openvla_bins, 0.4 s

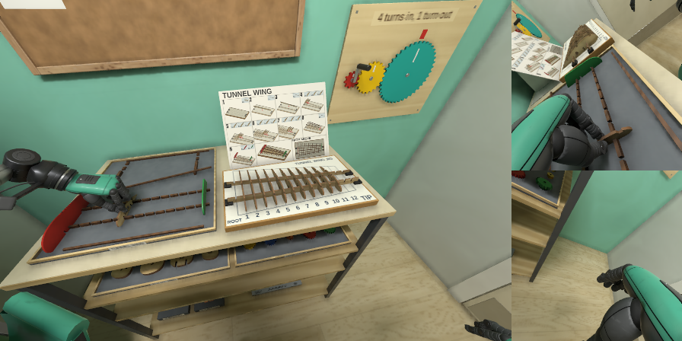R 502 413 361, 4 78 63, 26 -62 74, 96, tips 15 -12 123, 21 106 124, 4 106 125, -13 107 122, -28 104 102. L -402 116 513, 15 75 65, -96 27 -9, 0, tips 15 -38 125, 17 -51 125, 7 -43 71, -10 -40 63, -21 -39 57. Base. Head 15 30. Camera 1279, -4 -78 -63

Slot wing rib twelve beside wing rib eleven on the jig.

128 128 128 128 128 128 255 128 128 128 128 128 128 128 128 128 128 128 128 128 128 128 128 124 125 128 128 128 0 128 128 128 128 128 128 128 128 126 128 128 126 128 128 127 128 128 128 128 128
